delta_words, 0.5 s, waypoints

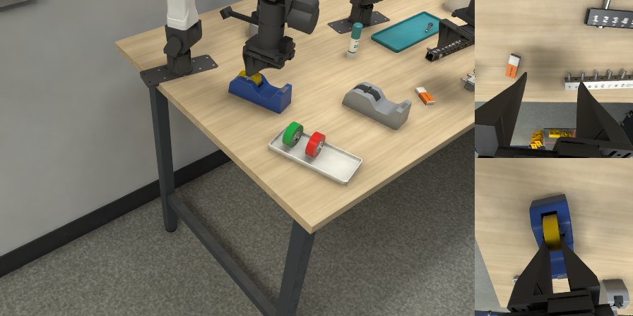R 57 654 973, 0 100 -1, 55 1 83, 18. L 558 610 1062, 1 100 -3, 90 1 43, 75. Camera 724, 3 70 72, 100 -4 0

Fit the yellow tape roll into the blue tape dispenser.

R down 3 tipaway 0 open 23
